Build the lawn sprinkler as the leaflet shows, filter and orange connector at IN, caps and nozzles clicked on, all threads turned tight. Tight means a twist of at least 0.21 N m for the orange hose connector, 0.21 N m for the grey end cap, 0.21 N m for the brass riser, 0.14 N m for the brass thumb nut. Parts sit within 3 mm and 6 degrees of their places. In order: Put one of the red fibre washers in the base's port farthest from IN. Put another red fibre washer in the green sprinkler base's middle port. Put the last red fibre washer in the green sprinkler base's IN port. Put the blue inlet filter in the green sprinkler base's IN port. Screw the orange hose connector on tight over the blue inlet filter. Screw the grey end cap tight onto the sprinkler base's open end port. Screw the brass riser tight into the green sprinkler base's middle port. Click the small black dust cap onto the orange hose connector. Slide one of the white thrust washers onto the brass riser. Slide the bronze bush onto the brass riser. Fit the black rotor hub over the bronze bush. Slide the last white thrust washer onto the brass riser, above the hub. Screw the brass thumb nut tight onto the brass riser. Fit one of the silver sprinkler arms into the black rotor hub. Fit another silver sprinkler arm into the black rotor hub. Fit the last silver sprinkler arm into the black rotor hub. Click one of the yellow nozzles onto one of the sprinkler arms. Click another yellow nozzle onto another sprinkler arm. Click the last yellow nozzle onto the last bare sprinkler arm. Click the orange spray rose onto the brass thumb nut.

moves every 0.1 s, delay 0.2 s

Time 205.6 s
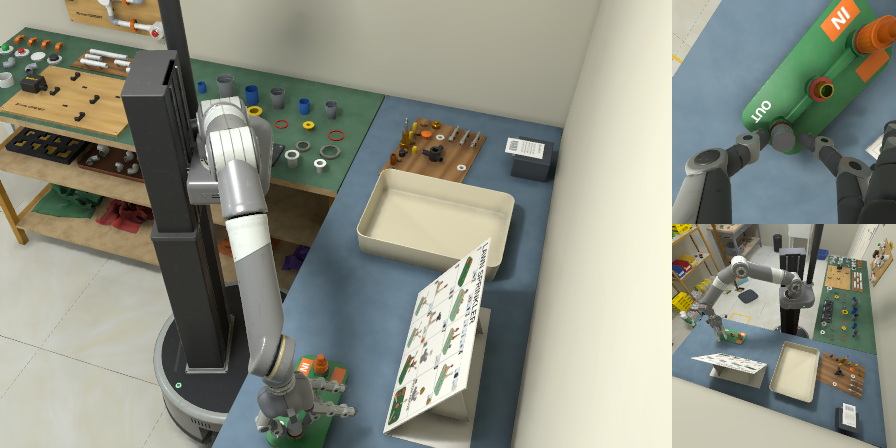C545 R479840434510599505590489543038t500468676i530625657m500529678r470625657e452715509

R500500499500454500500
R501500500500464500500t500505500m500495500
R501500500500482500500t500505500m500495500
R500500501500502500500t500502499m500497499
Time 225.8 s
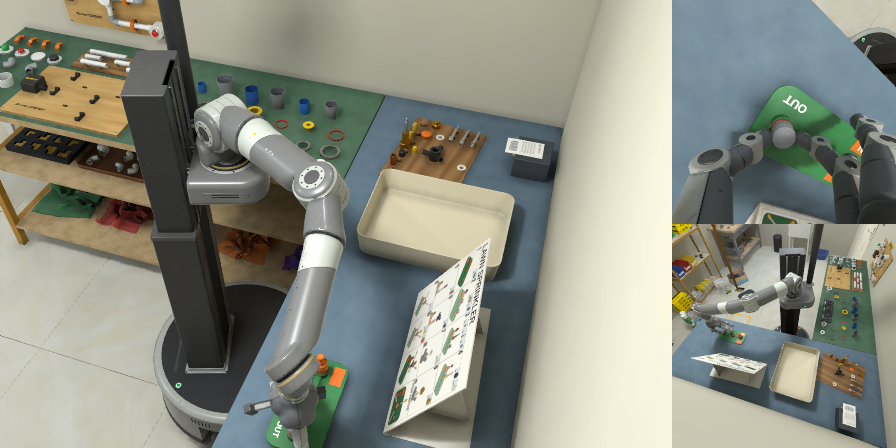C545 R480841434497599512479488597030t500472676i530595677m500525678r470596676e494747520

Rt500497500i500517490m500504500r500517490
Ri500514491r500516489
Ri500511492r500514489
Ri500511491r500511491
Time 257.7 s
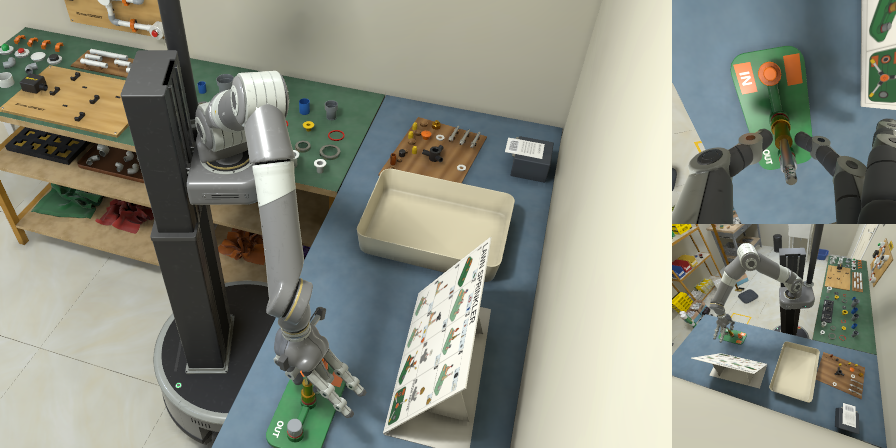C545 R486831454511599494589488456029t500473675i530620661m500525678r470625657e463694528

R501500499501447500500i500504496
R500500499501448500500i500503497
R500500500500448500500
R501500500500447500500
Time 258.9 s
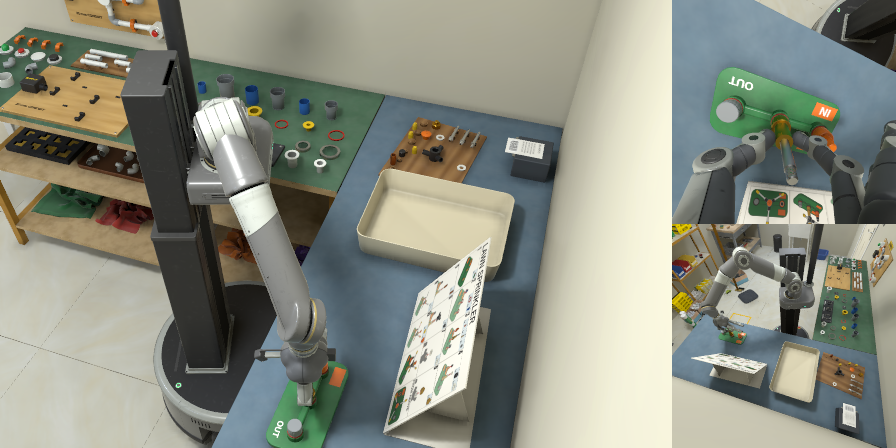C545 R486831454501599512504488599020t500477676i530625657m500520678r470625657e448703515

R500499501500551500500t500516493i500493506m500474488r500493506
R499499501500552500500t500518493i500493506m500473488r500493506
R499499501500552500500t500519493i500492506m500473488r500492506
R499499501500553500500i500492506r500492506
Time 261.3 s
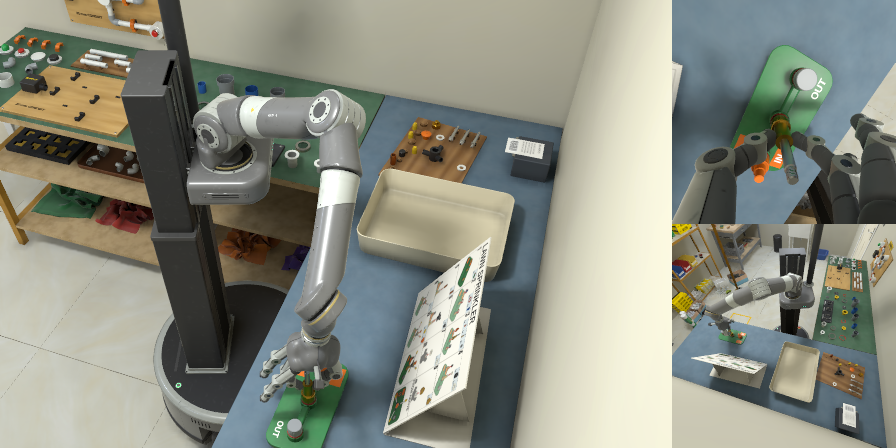C545 R486831454488599500401488501016t500479675i530595676m500518678r470595676e503717541

R499499500500552500500
R499499500500547500500
R499499500500539500500
R500499500500523500500
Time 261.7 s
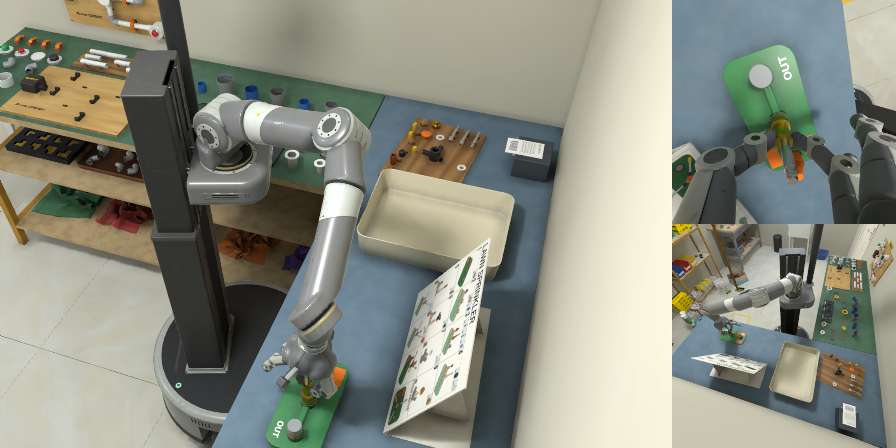C545 R486831454492599509432488572016t500479675i530595677m500518678r470595676e506727539

hold
hold
Rt500513495m500479491
R500499501500499500500t500505499m500493498
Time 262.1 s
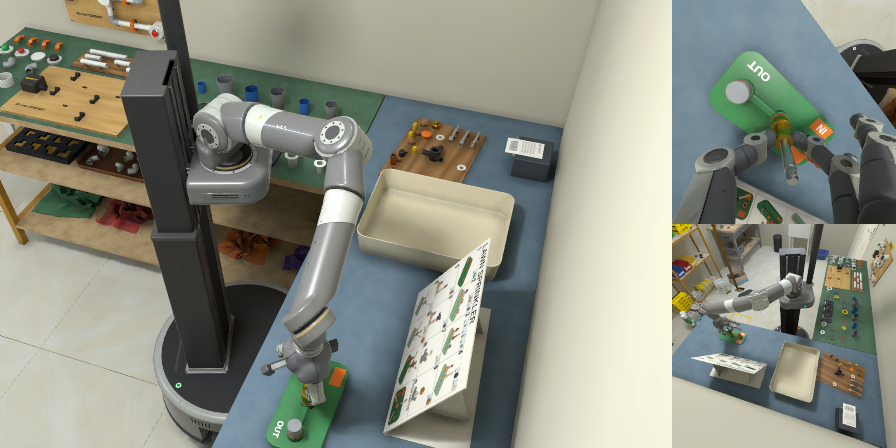C545 R486831454495599511463488592016t500479675i530595677m500518678r470595676e507731538

R500499501500498500500t500499500m500501500
R500499500500495500500t500498500m500502500
R500500501500483500500t500497500m500503500e500497501
R500500501500468500500t500497499m500503499
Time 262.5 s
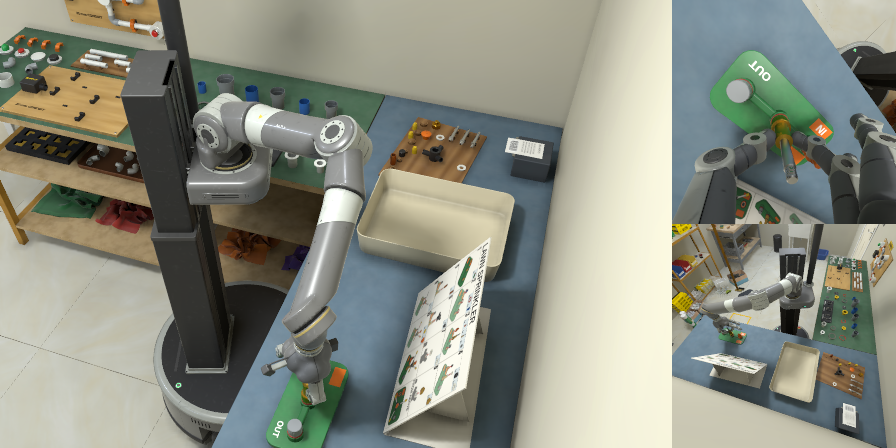C545 R486831454495599511461488591020t500477676i530595677m500520678r470595676e507730538

R501500501500456500500t500497500
R500499501500448500500
R500499501500446501500i500515492m500502500r500514493
R500500501500446501500i500517491m500502501r500520489
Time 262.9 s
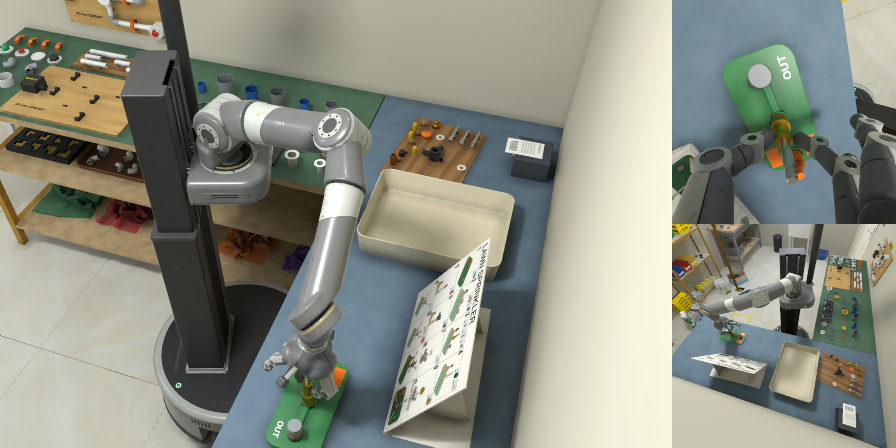C545 R486831454491599507419488558025t500474676i530595677m500523677r470595676e506726539

R501500501500445500500i500517490r500522486
R500499501500446500500i500513491r500515489
R499499501500446500500i500509493r500511491
R500500501500446500500i500509492r500507494
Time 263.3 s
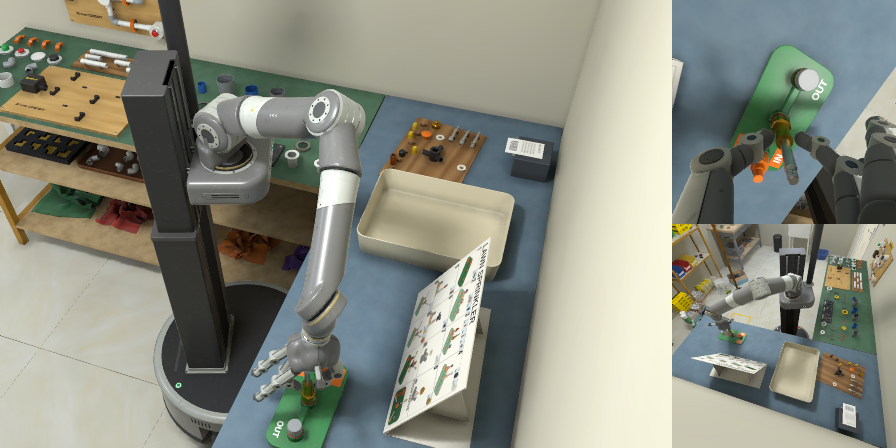C545 R486831454488599497403488478028t500474676i530612668m500525678r470615665e502716541

R499500501500446500500i500508493
R499499501500446500500r500502498
R499499501500446500500
R499499500500446500500r500501499
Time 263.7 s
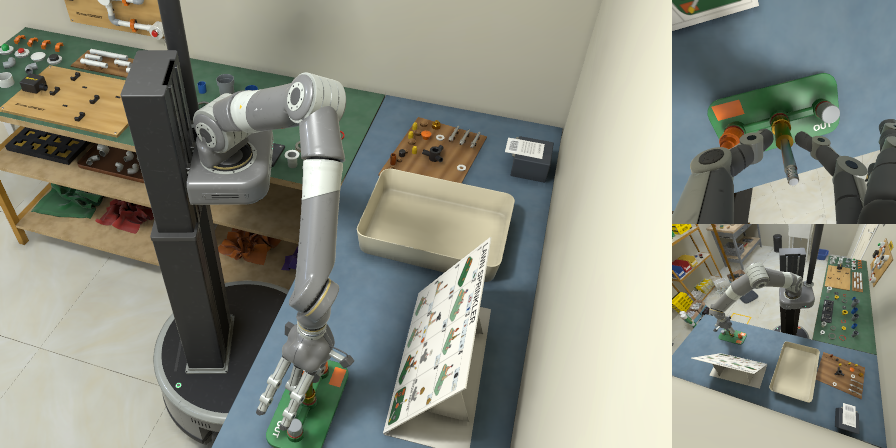C545 R486832454494599489451488414028t500473676i530622659m500525678r470623658e492704540

R499500500501447500500
R499500500501448500500
R499500500500448499500
R499499499500448499500
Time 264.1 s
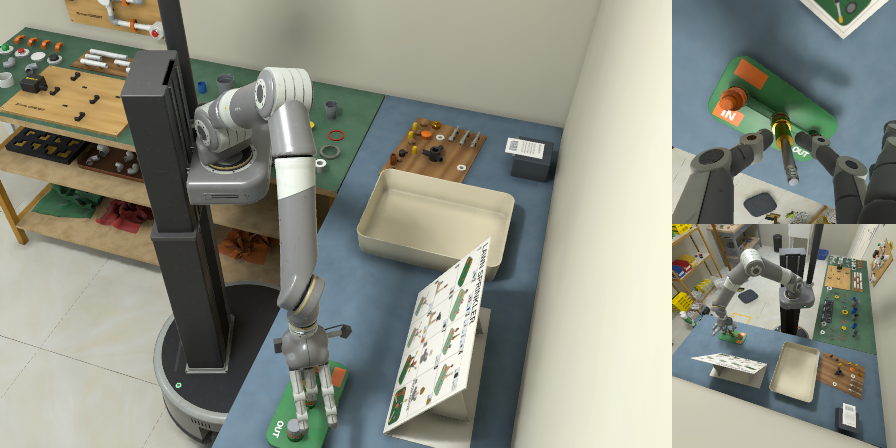C545 R486832454503599488531488406028t500473676i530624657m500525678r470624657e477695534

R498499499501449500500
R499500499501449500500
R500500500500448500500
R500500499500447499500
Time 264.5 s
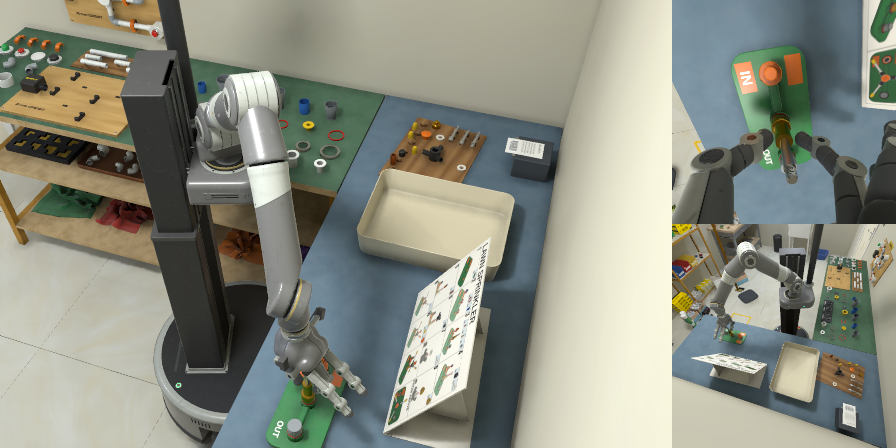C545 R486831454510599494589488457028t500473676i530624657m500525678r470624657e462694527

R500500499501446500500e483511485
R500501499501446500500
R501500499500446500500
R500500500500446500500t500501500m500498500
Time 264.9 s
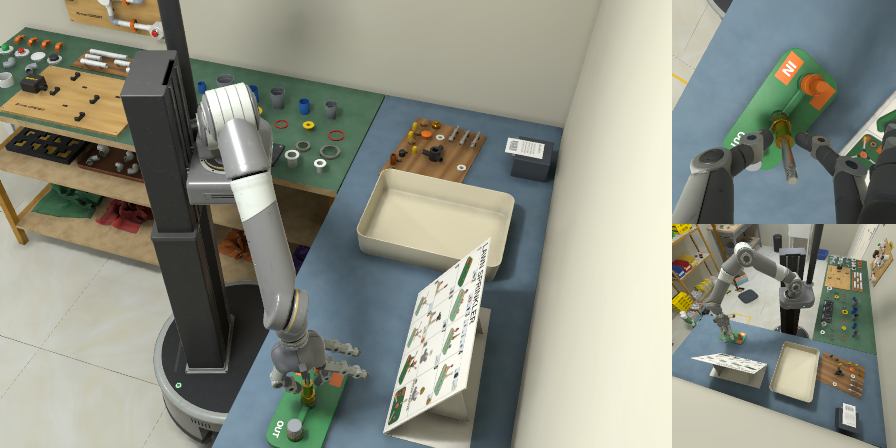C545 R486831454511599504592488536028t500473676i530624657m500525678r470624657e452697521

R500500500500450500500t500505500m500495500
R501501500500456500500m500495500
R501500500500471500500t500505500m500495500
Rt500499500m500495500
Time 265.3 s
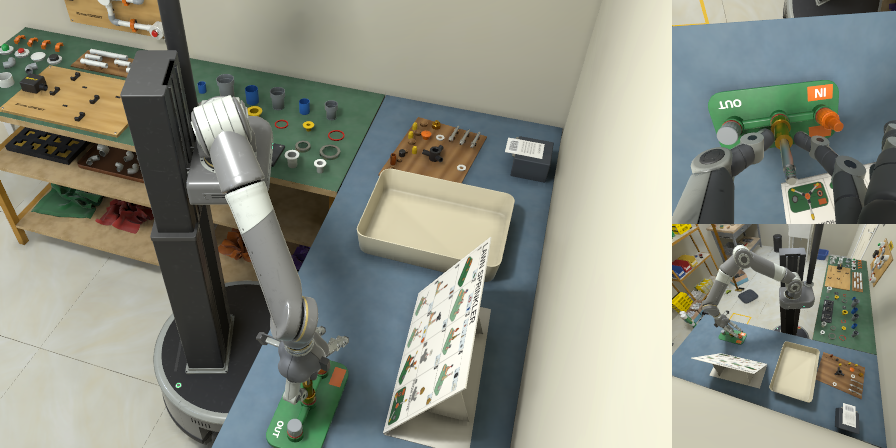C545 R486831454505599511539488591024t500475676i530624657m500523678r470624657e447702516

R500500501501511500500t500502499m500497499
R500500501500529500500t500511496i500496503m500483493r500497503
R499500500500542500500t500521491i500493506m500472486r500495505
R500499500500550500500t500525489i500493506m500465482r500493506
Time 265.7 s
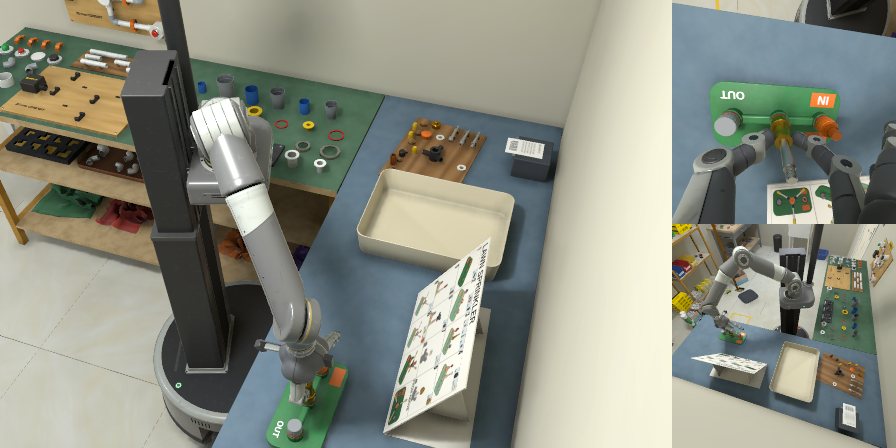C545 R486831454504599511535488593020t500476676i530624657m500519678r470624657e447703515

R500499501500553500500i500492506r500492506
R500499501500553500500i500492506r500492506
R500499501500553500500i500492506r500492506
R500499501500554500500i500492505r500492505
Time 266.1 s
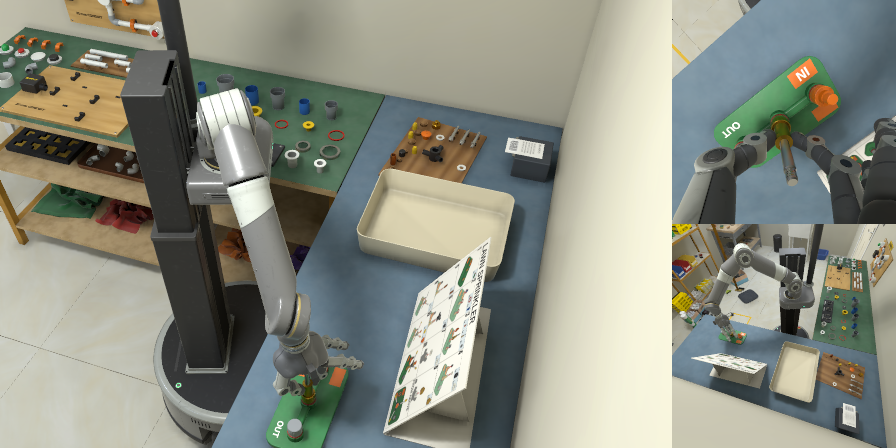C545 R486832454511599505590488543016t500479675i530616664m500518677r470616664e450699519

R500499501500554500500i500492505r500492505
R500499501500553500500i500492505r500492505
R500499501500553500500i500492505r500492505
R500499501500553500500i500493504r500492505e535499519
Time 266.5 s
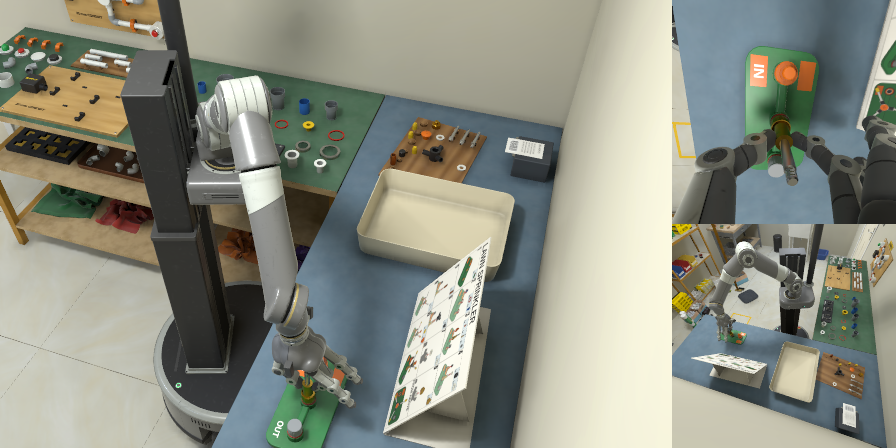C545 R486832454511599496592488463016t500479675i530606671m500518677r470607670e457695525

R500499501500553501500
R501499501500553501500r500496502
R500499501499553500500
R500499501499554500500
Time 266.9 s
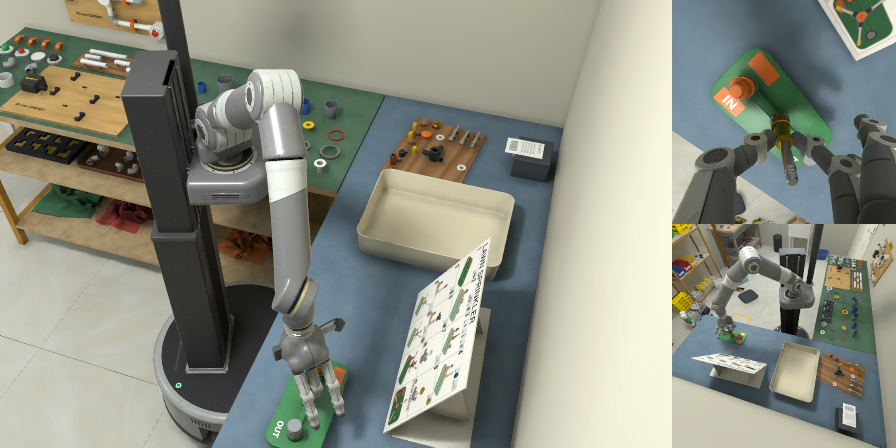C545 R486832454504599489536488407016t500479675i530599675m500518677r470599675e472695532

R500499500500554501500i500498500r500498500
R500499500500553501500
R500499500500553500500i500498501r500498501
R500499500500553500500i500498501
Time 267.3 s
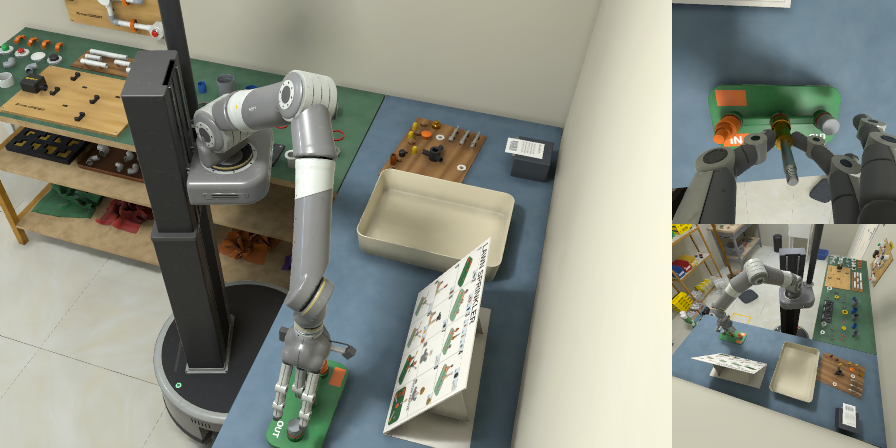C545 R486832454495599489456488411016t500479675i530597675m500518677r470596676e488701539

R500499500500553500500
R500499500500553500500
R500499500500554500500
R500499500500553500500
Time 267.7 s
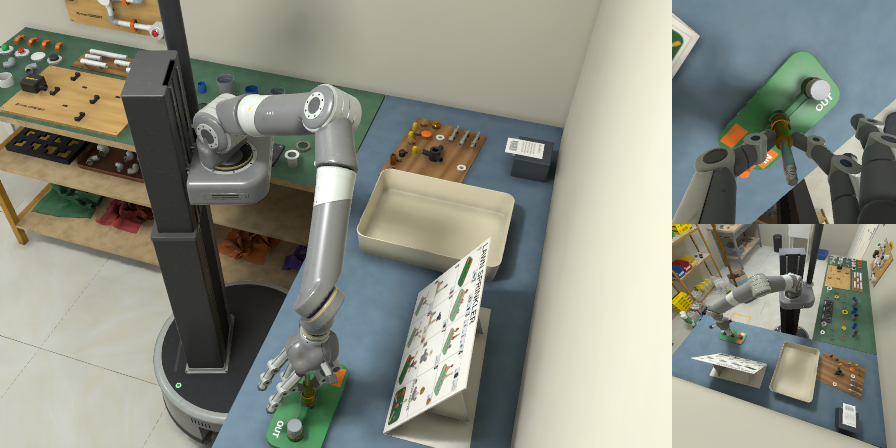C545 R486832454489599497405488472016t500479675i530595676m500518677r470595676e500712542

R500499500500545500500
R500499500500535500500
R500499500500529500500
R500499500500528500500
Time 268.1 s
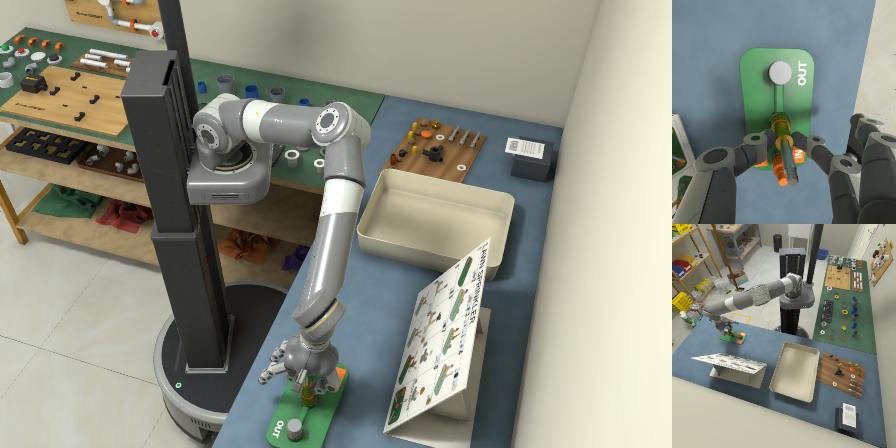C545 R486832454489599505411488543016t500479675i530595676m500518677r470595677e505723540

R500499500500528500500
R500499500500527500500
R500499500500527500500
R499499500500528500500
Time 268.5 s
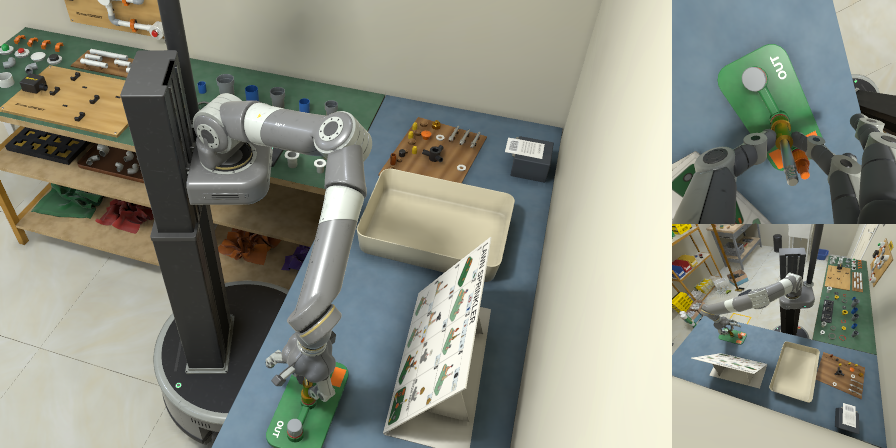C545 R486832454492599509437488577016t500479675i530595676m500518677r470595677e506728539

R499499500500528500500
R500498500500528500500
R500498500500520500500
R501499501500509500500
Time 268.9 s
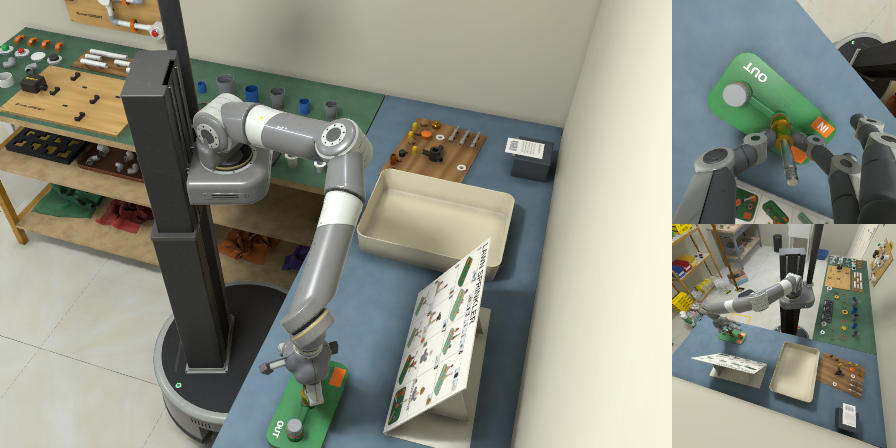C545 R486832454497599512479488597016t500479675i530595676m500518678r470595677e507733538

hold
hold
hold
hold
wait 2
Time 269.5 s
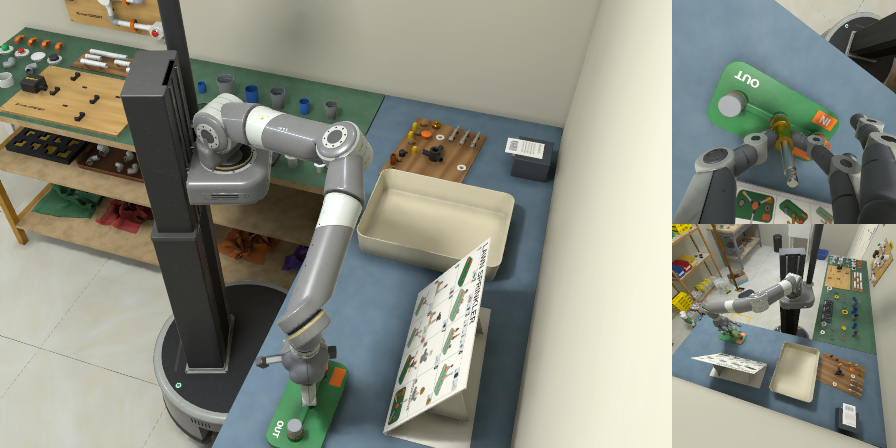C545 R486832454498599512487488598016t500479675i530595676m500518678r470595677e508734538

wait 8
Rt500512496m500481492
Rt500501500m500499500
Rt500498500m500501500
Rt500497500m500502500
Rt500497499m500503499
Rt500495500i500508496m500505500r500508496
Rt500494500i500517491m500505500r500517491
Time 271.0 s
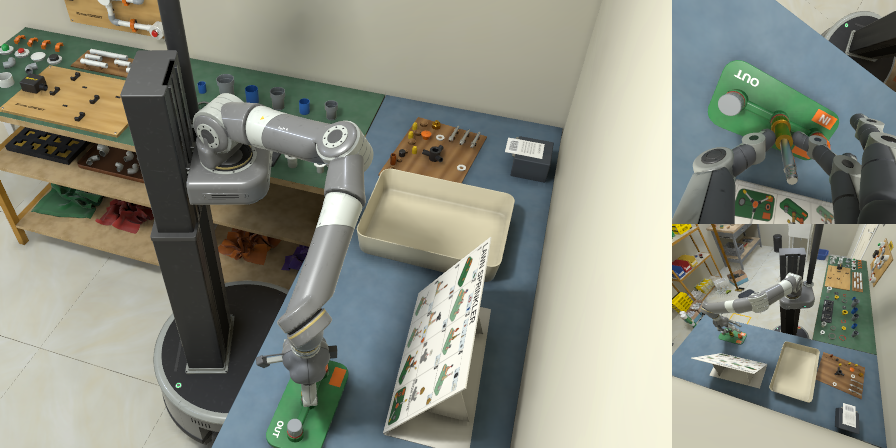C545 R486832454498599512487488598022t500476675i530595676m500521678r470595677e508734538

Rt500497500i500520488r500519489
Rt500499501i500516490r500516490
Ri500514489r500511492
Ri500510492r500510492
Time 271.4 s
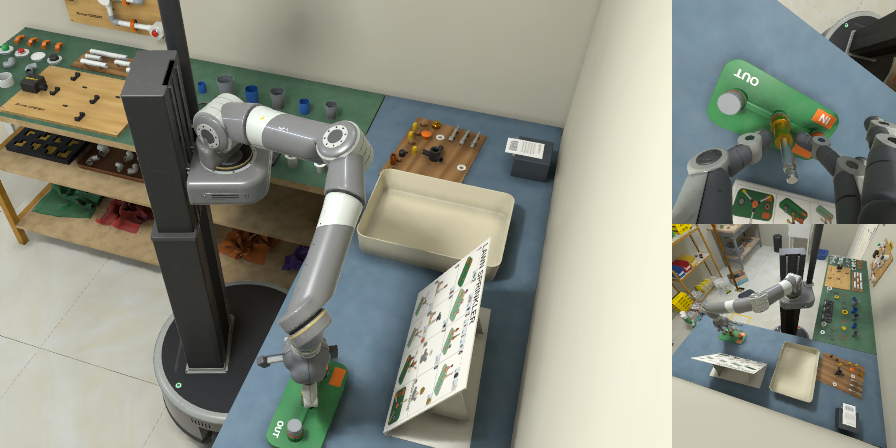C545 R486832454498599512487488598031t500472675i530614666m500526678r470613666e508734538

Ri500507494r500507493
Rr500505495
Ri500502498r500503497
Rr500505496
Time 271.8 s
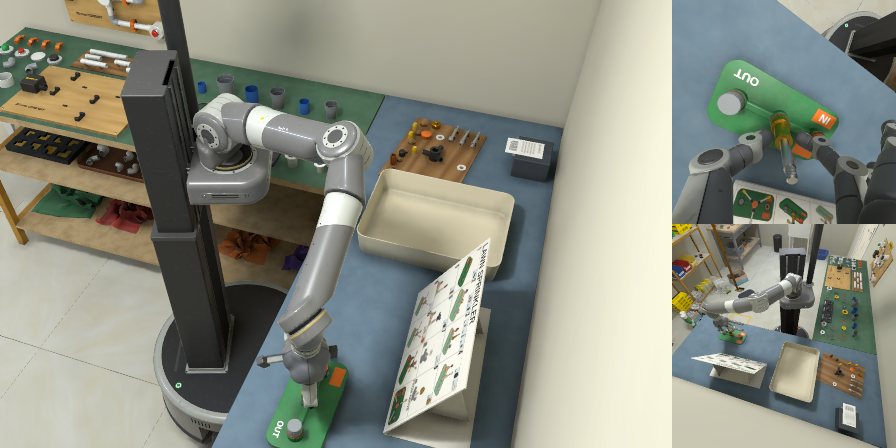C545 R486832454498599512487488598031t500472676i530623658m500526678r470621660e508734538

R500500500500492500500
R500500500500478500500
R501499500500466500500
R501499501500459500500
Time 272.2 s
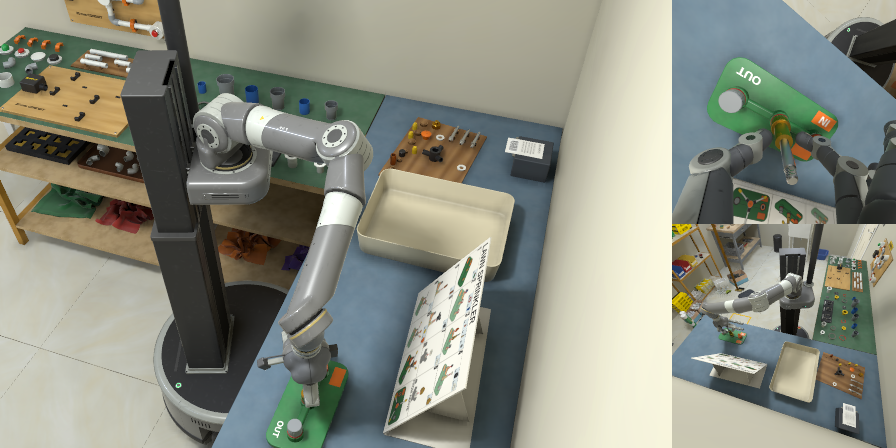C545 R486832454497599512478488597031t500472676i530624657m500526678r470624658e507733538

R500499501500459500500
R500500501500463500500
R501500500500473500500t500506500m500495500
R501500500500488500500
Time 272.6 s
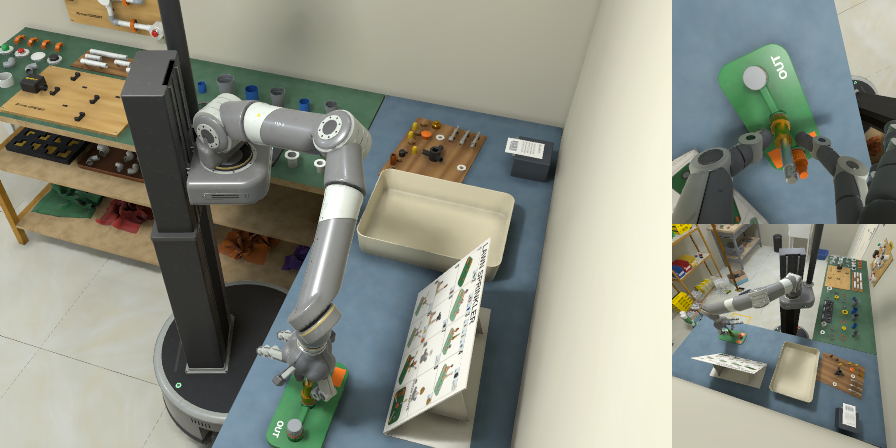C545 R486832454491599508427488567031t500472676i530624657m500526678r470625657e506727539

Rm500495500
Rt500506500m500495500
Rt500501500m500495500
R500499500500500500500t500502499m500499499
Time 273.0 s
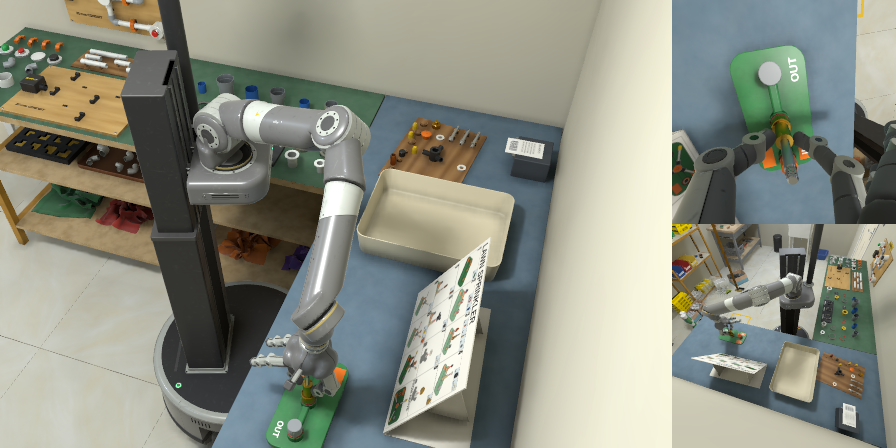C545 R486832454490599507416488553021t500477676i530624657m500521678r470625657e505725539

Rt500511496i500497503m500484494r500497503
R500500500t500521491i500494505m500470486r500494506
Rt500528486i500493506m500460478r500493506
Rt500527487i500492506r500492506
R500499500500507500500t500527487i500492506r500492506
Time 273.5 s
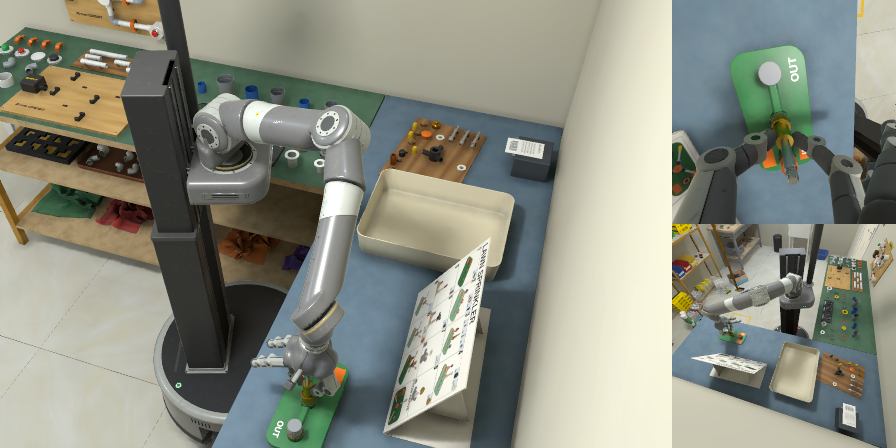C545 R486832454490599507416488553017t500479676i530621660m500519678r470621660e505725539

R499499500500519500500i500492506r500492506
R499499500500527500500i500492505r500492505
R499499500500530500500i500492505r500492505
R499499500500523500500i500492505r500492505
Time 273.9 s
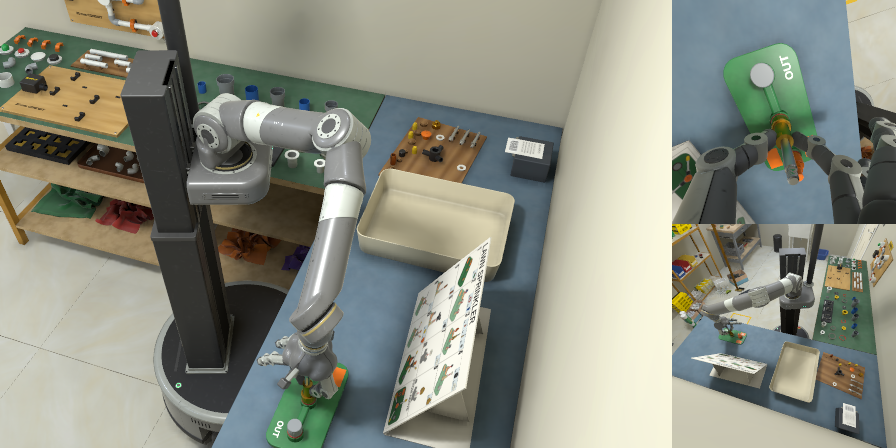C545 R487832454491599509427488568016t500479675i530612667m500518677r470612667e506726539

R498499499500511501500t500526488i500492505m500461479r500492505
Ri500492505r500492505
Ri500493504r500494503
R497498499499501500500
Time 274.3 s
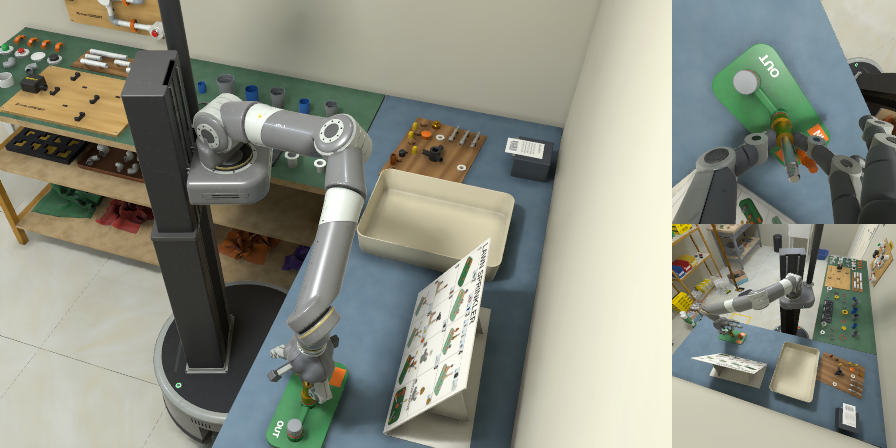C545 R487832454493599511447487584015t500480675i530603673m500519677r470603673e506729538

hold
Rr500498501
Rt500513495m500479491r500499500
Rt500501500i500501500m500499500r500501500
Rt500498500m500501500r500501500
R497499499t500497500m500502500
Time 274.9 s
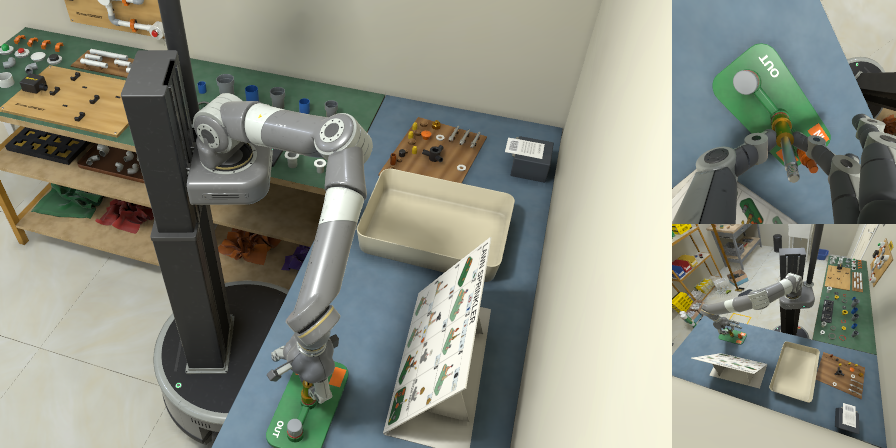C545 R487832454494599510447488584015t500480675i530597676m500519677r470597676e507729538

Rt500497499m500503499
Rt500495500i500507496m500505500r500507496
Rt500495500i500512492r500514492
Ri500513492r500515491
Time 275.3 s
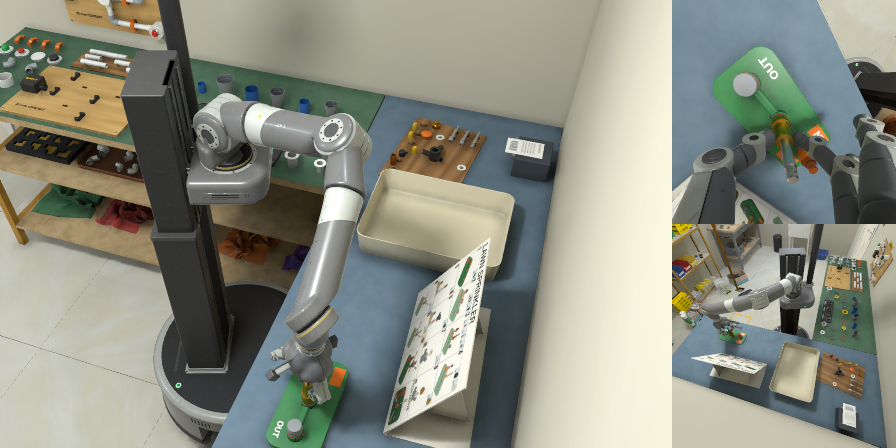C545 R486832454494599510448488585022t500476676i530598676m500522678r470598675e506729538

Rt500498500i500514490r500513491
Ri500515489r500507494
R500496500i500512490r500505496
R500489500i500508493
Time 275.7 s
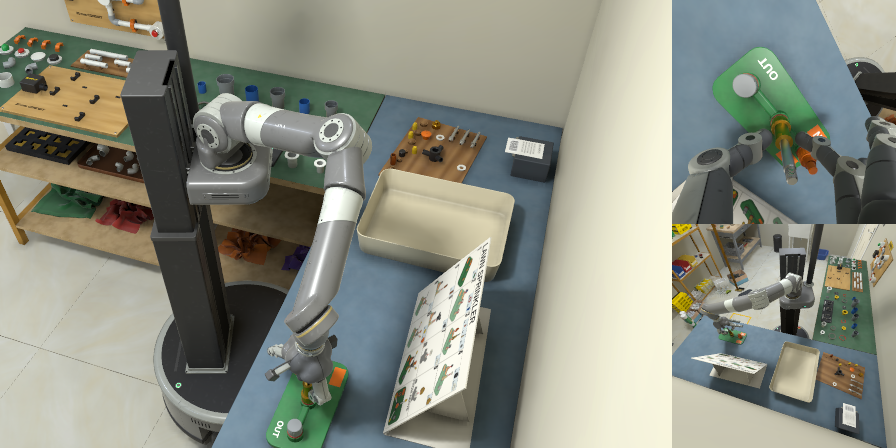C545 R486832454494599510448488585030t500472676i530612667m500526678r470613667e506729538

R501481501500491500500t500495500m500505500r500507495e499489504
R501475503500474499500i500502498r500505496e498479510
R502473507499463499500r500505496e495467515
R504473511499459499500r500507494e494463519
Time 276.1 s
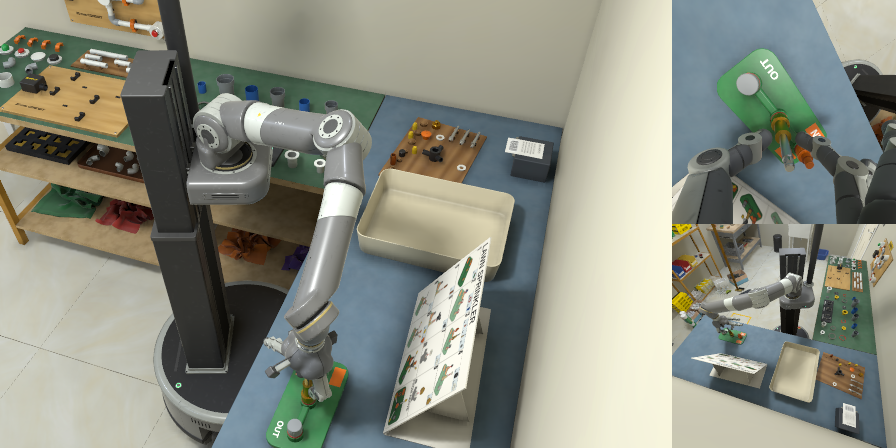C545 R486827454493599510443488582032t500471675i530623658m500526678r470616665e506726539

R506477517500458500500i500501500
R508485523500458501500
R509497527500460501500
R510508530500463502500
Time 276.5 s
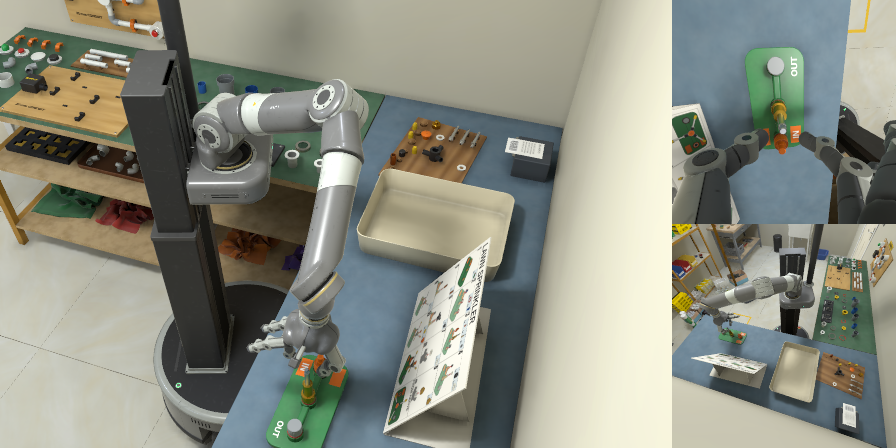C545 R488816458491600503407490534040t500467676i530625657m500530678r470623659e504711548

R510523528501474502500
R508539522501489501500
R504542514
R501531506
